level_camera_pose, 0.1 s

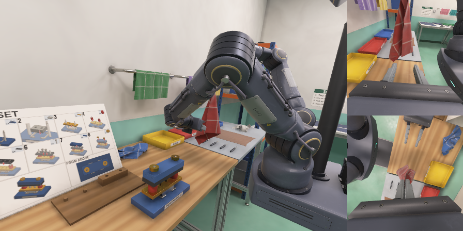R 213 25 924, -2 100 -9, -96 0 27, 2. L 134 209 799, 55 36 76, 81 0 -58, 46. Base. Camera 406, 2 20 98, 100 -9 0
R553506481498600491404500527002 L534552450555536576581500442046 B500500500

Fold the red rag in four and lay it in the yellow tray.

R553506481499600492401500514000 L535553451555534576581500442043
